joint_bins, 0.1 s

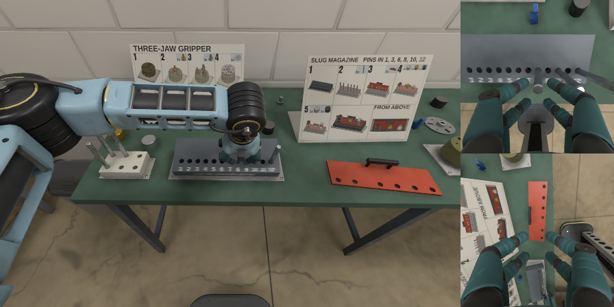R joints 139 68 -116 72 -81 110 7, 459 -502 346, 8 -1 -100, -99 10 -9, 26, tips 19 -21 131, 19 21 131, -19 21 131, -19 -21 131. L joints 97 14 -96 100 -104 84 -3, 470 -25 143, 33 0 -94, -2 -100 -1, 26, tips 19 22 130, 19 -20 131, -19 -18 131, -19 18 131. Torso joints 738. Base. Head 0 50. Camera 131 -2 554, 64 0 -77, 0 -100 0

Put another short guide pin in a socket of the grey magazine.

128 128 128 128 128 128 128 60 128 128 128 128 128 128 128 128 128 128 128 128 130 128 130 129 131 130 128 55 128 128 128 128 128 128 128 128 128 128 128 128 128 128 128 128 128 128
